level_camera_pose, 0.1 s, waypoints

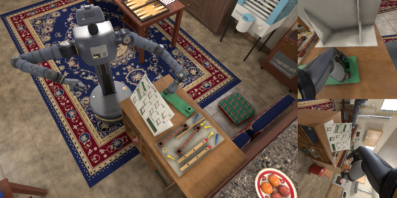R -420 1135 682, 47 57 -67, 82 0 57, 30, tips 15 16 124, 15 78 125, 6 43 74, -10 40 66, -21 39 60. L 219 1459 926, -29 94 18, 49 -2 87, 22, tips 6 -21 123, 16 -72 125, 6 -44 63, -10 -41 57, -22 -41 52. Base. Camera 1499, 4 87 50, 100 -4 0
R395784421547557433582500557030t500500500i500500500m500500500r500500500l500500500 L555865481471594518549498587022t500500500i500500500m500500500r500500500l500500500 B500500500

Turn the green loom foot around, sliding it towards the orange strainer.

R395783421546557433582501557031t499499500 L553865478468594511533500594007t517459485i506542480m500500499r500500501
